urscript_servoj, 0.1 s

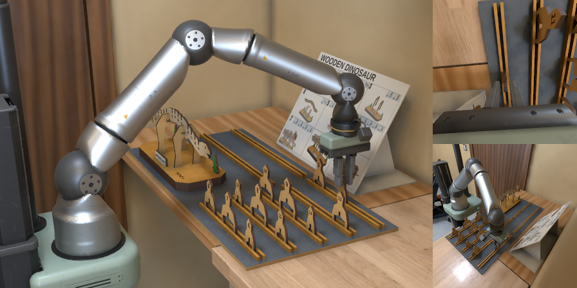R joints -6 42 -30 78 22 66 63, 631 -129 71, 0 1 -100, -100 0 0, 18. Torso joints 513. Base. Camera -283 -1441 750, 38 86 -34, 91 -42 -3
servoj([-0.1042, 0.7369, -0.5242, 1.3662, 0.3831, 1.1443, 1.1063])
rq_move(213)
set_torso([0.513])
set_base([0.000, 0.000, 0.0000])

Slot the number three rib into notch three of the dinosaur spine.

rq_move(254)
